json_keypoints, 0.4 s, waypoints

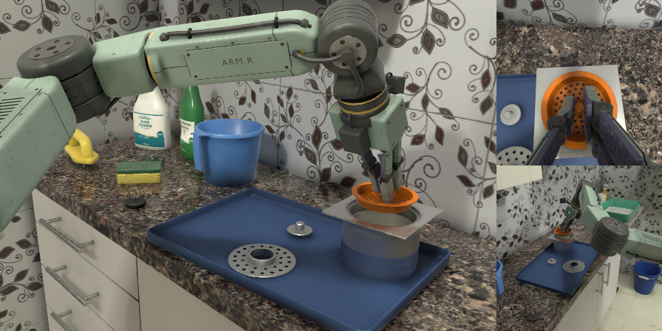R 833 -7 956, 50 6 -87, 12 -99 0, 10. Base. Camera 235 -420 1211, 60 73 -31, 78 -63 1
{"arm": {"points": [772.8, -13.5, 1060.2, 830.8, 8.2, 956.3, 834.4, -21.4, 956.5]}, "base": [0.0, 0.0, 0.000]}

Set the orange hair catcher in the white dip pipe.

{"arm": {"points": [773.7, -13.5, 1035.6, 832.3, 3.4, 931.7, 834.7, -16.5, 931.8]}}
